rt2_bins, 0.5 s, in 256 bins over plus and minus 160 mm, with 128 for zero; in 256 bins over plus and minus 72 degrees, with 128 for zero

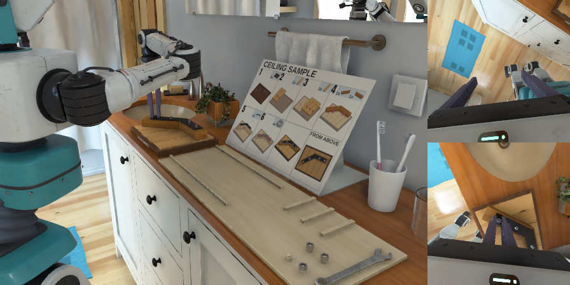R 536 -66 72, 0 0 -100, 47 -88 0, 13. L 290 300 223, 0 0 -100, 0 -100 0, 128. Base. Camera -497 -796 439, 84 41 -36, 43 -90 -1

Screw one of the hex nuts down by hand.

0 128 128 128 128 128 30 232 128 128 128 128 128 128 0 128 128 128
